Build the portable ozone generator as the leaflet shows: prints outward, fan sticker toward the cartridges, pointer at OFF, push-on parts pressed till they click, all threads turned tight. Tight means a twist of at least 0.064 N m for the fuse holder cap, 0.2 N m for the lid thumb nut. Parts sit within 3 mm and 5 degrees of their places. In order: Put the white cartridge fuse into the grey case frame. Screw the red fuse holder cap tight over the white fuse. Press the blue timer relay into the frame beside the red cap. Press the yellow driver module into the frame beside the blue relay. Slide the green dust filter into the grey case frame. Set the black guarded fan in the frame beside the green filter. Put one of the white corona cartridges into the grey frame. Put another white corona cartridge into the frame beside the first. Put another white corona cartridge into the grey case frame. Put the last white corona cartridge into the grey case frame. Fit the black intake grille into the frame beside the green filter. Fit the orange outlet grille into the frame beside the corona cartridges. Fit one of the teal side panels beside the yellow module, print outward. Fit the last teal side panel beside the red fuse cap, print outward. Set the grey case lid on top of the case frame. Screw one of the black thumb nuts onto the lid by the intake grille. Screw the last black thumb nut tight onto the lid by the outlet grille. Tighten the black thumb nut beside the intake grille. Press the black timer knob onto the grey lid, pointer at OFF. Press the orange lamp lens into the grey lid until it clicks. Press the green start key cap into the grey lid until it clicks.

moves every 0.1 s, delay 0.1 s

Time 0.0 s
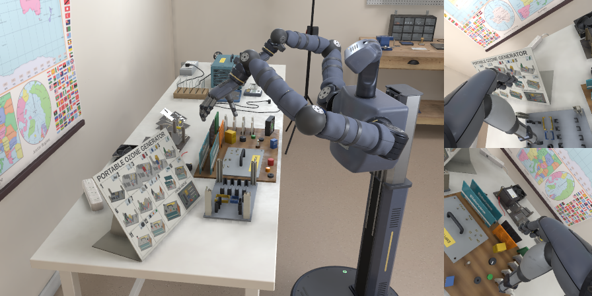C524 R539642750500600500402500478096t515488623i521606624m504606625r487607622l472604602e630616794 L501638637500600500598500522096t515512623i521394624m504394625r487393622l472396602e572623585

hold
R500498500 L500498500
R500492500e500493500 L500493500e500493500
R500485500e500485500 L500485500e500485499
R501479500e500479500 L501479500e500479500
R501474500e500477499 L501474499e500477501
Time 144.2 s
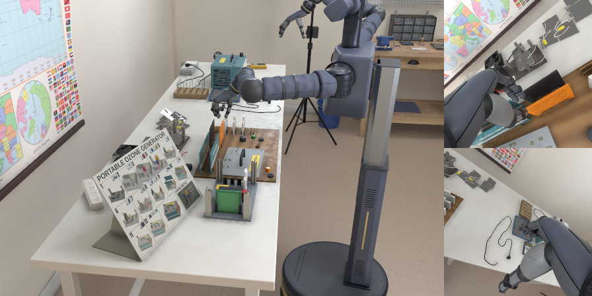C524 R591610848500600500405500530096t515488623i521606624m504606625r487607622l472604602e691583840 L503679746499600500599501488017t515469625i523437626m506437626r490460566l478461560e531623659

L524499548
L526500547
L528501546e504501547
L530502544e507500547
L530503540
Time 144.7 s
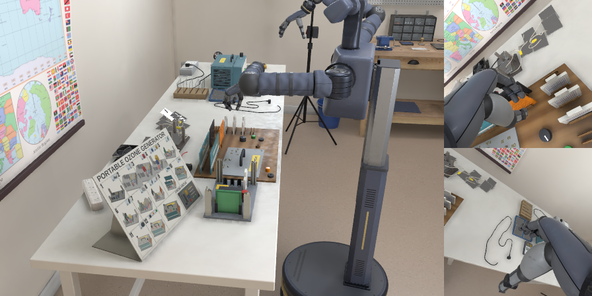C524 R591610848500600500405500530096t515488623i521606624m504606625r487607622l472604602e691584840 L517679771499600500599500488017t515469625i523437626m506437626r490460566l478461560e530624685

L529504536
L521504526
L512506515
L505505506
hold
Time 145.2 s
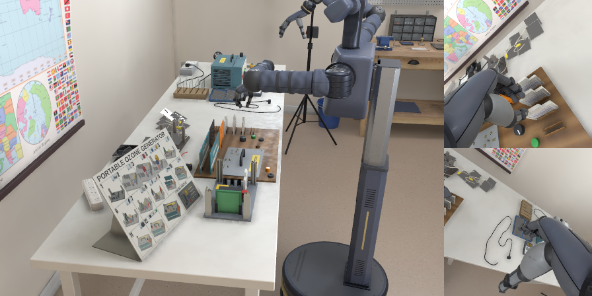C524 R591610848500600500405500530096t515488623i521606624m504606625r487607622l472604602e691584840 L528682786499600500599501488017t515469625i523437626m506437626r490460566l478461560e535627703

hold
hold
L500509499500501499500
L499518499
L499525499e501510499
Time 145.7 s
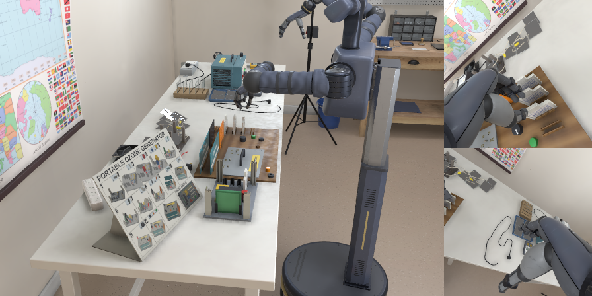C524 R591610848500600500405500530096t515488623i521606624m504606625r487607622l472604602e691584840 L528685786500600500599500487017t515469625i523437626m506437626r490460566l478461560e535628704

L499526499
L499522499
L500516500
L500508500
L501503500
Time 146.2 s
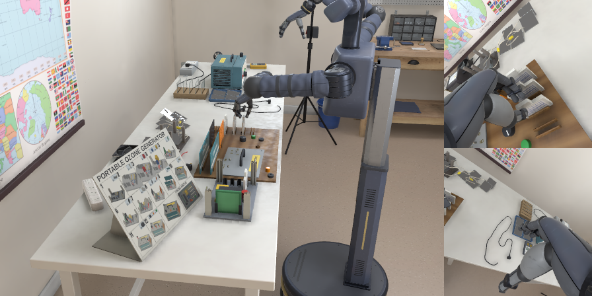C524 R591610848500600500405500530096t515488623i521606624m504606625r487607622l472604602e691584840 L528695786500600500599500487017t515469625i523437626m506437626r490460566l478461560e536634704

hold
hold
Lt500494500i500506500m500505500
Lm500506500
Lt500494500i500507500m500506500
Lt500494499i500507499m500506499
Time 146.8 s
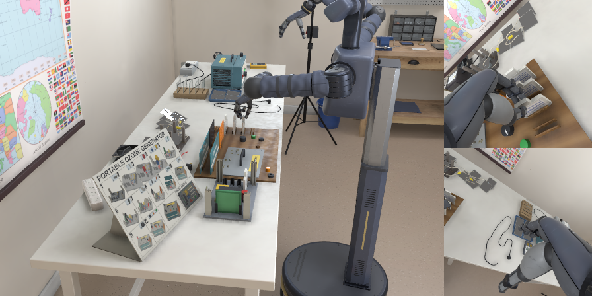C524 R591610848500600500405500530096t515488623i521606624m504606625r487607622l472604602e691584840 L528696786500600500599500487008t515465625i524442626m506442626r490460566l478461560e536634704

Lt500498499i500507499m500506499
Lt501496499i500503499m500502499
Lt501488496i499505498m500504498r500500498l501499498
Lt502479493i498507497m499506497r500500497
L500499500t502478492i498509496m499508496l501499497
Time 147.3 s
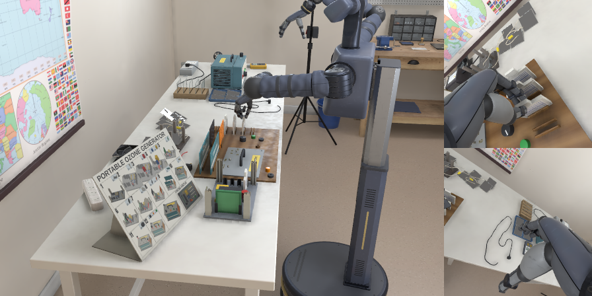C524 R591610848500600500405500530096t515488623i521606624m504606625r487607622l472604602e691584840 L528696786500600500599500487004t515464625i524445626m507445626r490460565l479461559e536634704

L500492500i497510496r500500497l501500497
L500484500m500509496r500500497
L500477499m500509495l500500498
L499473497r500500497l500500498e497484498
L493470486e493481486
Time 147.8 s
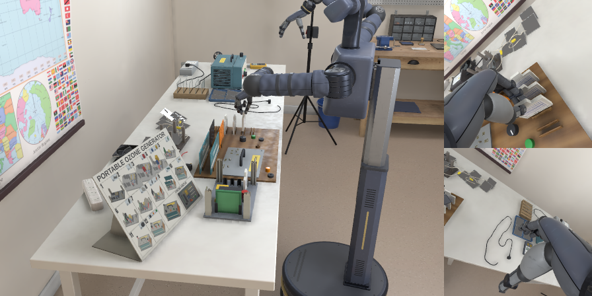C524 R591610848500600500405500530096t515488623i521606624m504606625r487607622l472604602e691584840 L528688785500600500599500487003t515462624i523445626m507445625r490460561l479460555e535631703

L487469472r500499497l500499498e489482471
L482474460e487484457
L480480452e489487451
L480486448500500500500r500499498l500499498e492489446
L481489448
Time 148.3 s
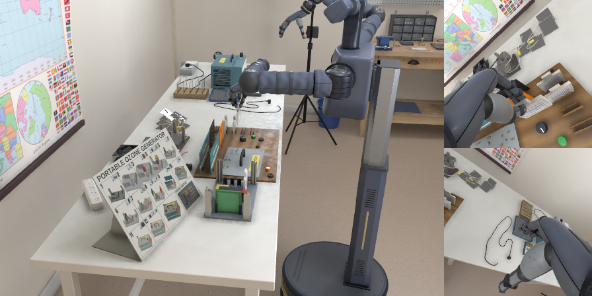C524 R591610848500600500405500530096t515488623i521606624m504606625r487607622l472604602e691584840 L520675767500600500599500487003t515462624i523445626m507445625r490459558l479459553e530623686

L483492448
L485493447r499498499
L487494446e508496444
L488495445500500501500e513496444
L489496445e518497443
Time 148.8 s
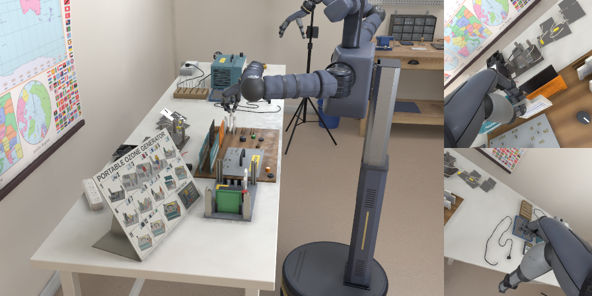C524 R591610848500600500405500530096t515488623i521606624m504606625r487607622l472604602e691583840 L511671738499600500599501487003t515462624i523445626m507445625r490457556l478459551e531620656

L491498445e522498444
L494498445499501500500
L496498445
L497500444
L499501443
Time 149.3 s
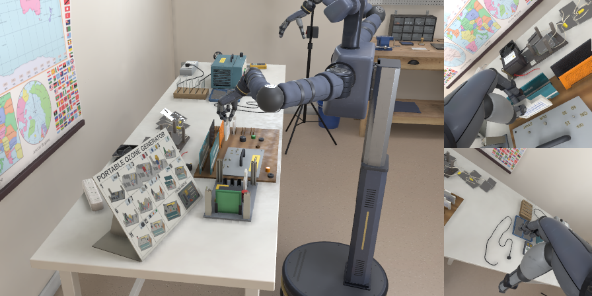C524 R591610848500600500405500530096t515488623i521606624m504606625r487607622l472604602e691584840 L508670708498600500599502486003t515462624i523445626m507445625r490457556l478459551e544620627

L501502444500500500500
L503503444
L505504445
L506505445
L508507445
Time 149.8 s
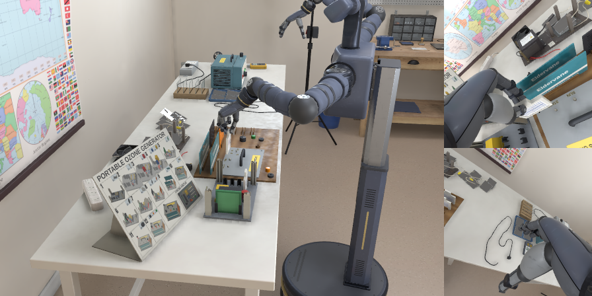C524 R591610848500600500405500530096t515488623i521606624m504606625r487607622l472604602e691584840 L509672678498600500599502486003t515462624i523445626m507445625r490457556l478459551e569621604

L510508445
L512510446e555499482
Re500500500 L513513448500500501500e554501487
L513518453e547501492
L511522460
